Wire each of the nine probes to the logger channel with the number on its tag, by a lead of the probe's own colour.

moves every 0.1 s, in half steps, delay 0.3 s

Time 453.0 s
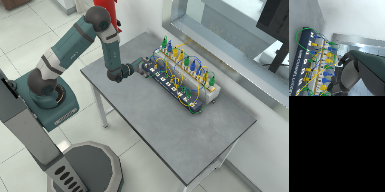C556 R507783481585552496519475595025t516519606i516574607m506544574e455669452

R496506493
hold
hold
hold
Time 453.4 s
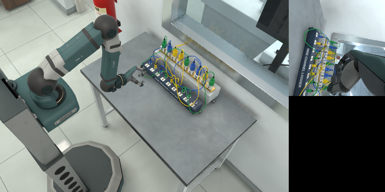C556 R501788473588548496520470593025t516519606i516574607m506544574e461680453

hold
hold
hold
hold
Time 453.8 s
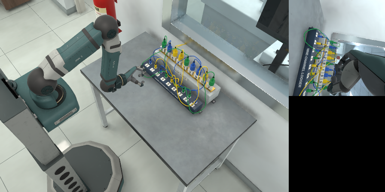C556 R501788473588548496520470593025t516519606i516574607m506544574e461680453

hold
hold
hold
hold
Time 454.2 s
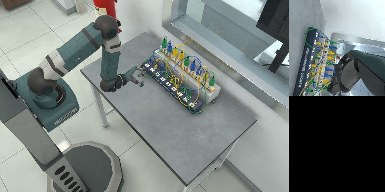C556 R501788473588548496520470593025t516519606i516574607m506544574e461680453

done
